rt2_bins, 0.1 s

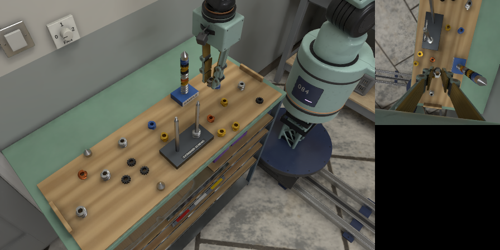R 602 -175 189, -1 -1 -100, 3 -100 1, 28. Camera 1145 269 858, -42 -43 -80, -72 69 0

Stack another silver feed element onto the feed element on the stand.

0 142 134 139 129 129 127 225
